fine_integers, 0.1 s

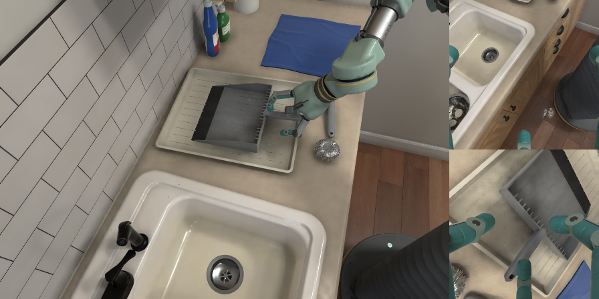R 346 -560 150, 37 -41 -83, -40 -88 26, 65, tips 0 -44 146, 34 20 145, -34 19 145. L 464 68 318, -8 -76 -64, -95 -13 28, 142, tips 0 82 147, 71 -41 147, -71 -41 147. Camera 666 -149 801, -18 -51 -84, -90 44 -7
34559,-55995,14961,26634,-4713,6511,6487,0,-4368,14594,3358,1951,14539,-3354,1949,14539,46407,6811,31848,18465,-14223,5689,14210,0,8202,14656,7111,-4104,14652,-7111,-4103,14652

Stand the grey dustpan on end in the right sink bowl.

29392,-59598,11195,26312,-7813,7414,8110,0,-4878,14677,4226,2449,14657,-4221,2448,14658,46412,6715,31846,18463,-14230,5700,14210,0,8202,14656,7111,-4104,14652,-7111,-4103,14652
